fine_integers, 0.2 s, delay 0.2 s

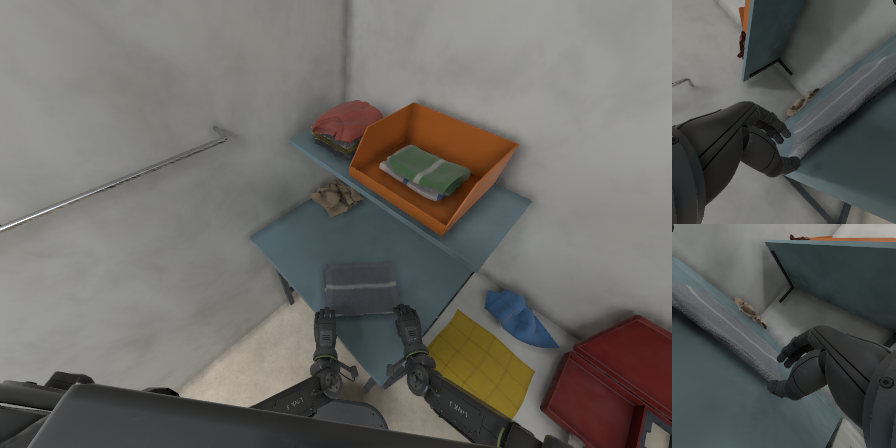R 417 -152 818, 62 12 -78, 76 15 63, 27, tips 13 19 105, 18 59 105, 3 60 105, -11 60 102, -24 61 92. L 383 58 817, 62 9 -78, -77 -10 -63, 28, tips 12 -19 104, 18 -60 105, 3 -60 105, -10 -60 102, -23 -62 92. Base. Head 7 50. Camera 128 8 1605, 63 8 -77, 12 -99 0
41686,-15151,81760,16599,20263,7175,2730,1267,1948,10483,1785,5909,10545,329,5968,10545,-1067,5979,10225,-2353,6117,9186,38265,5753,81655,-19235,16896,-5921,2798,1224,-1913,10447,1784,-5972,10538,307,-5969,10548,-1033,-6002,10234,-2336,-6190,9164,0,0,0,1221,8801

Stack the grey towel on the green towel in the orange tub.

40714,-15343,86988,17458,21164,5731,3531,1255,1661,10484,1786,6228,10547,327,6251,10547,-1069,6284,10228,-2357,6440,9190,37256,5497,86905,-20223,17856,-4833,3730,1219,-1528,10447,1786,-6372,10540,305,-6369,10550,-1034,-6402,10237,-2339,-6589,9167,-7,-9,-6,1227,8789
